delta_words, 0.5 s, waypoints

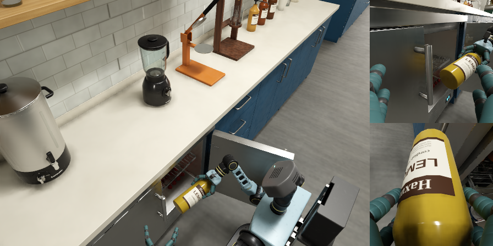R 84 1231 783, -72 58 -39, -63 -29 72, 72, tips 18 -43 131, 19 46 131, -19 44 131, -19 -41 131. L -98 1125 508, 5 7 100, 100 3 -5, 112, tips 19 66 131, 19 -66 131, -19 -66 131, -19 66 131. Camera 1871, 0 69 73, 100 0 0

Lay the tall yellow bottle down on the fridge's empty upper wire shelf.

R right 1 down 44 away 1 tipnear 1 tipleft 1 close 15t500532493i502454488m502454489r501545486 L right 1 down 48 near 1 tipaway 0
